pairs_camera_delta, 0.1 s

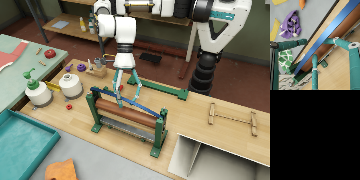R -46 53 756, -4 96 27, 31 -24 92, 47, tips 0 -30 199, 26 15 199, -26 15 200. Base. Camera 830, -5 -66 -75

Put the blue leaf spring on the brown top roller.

position x=+1 y=-5 z=-3 rotation rx=+8.0 ry=+1.7 rz=+1.3 grip=-1 thumb thumb_x=+0 thumb_y=+1 thumb_z=+0 index index_x=-1 index_y=-1 index_z=+0 middle middle_x=+0 middle_y=+0 middle_z=+0 | base forward=+0 left=+0 turn_left=+0.0
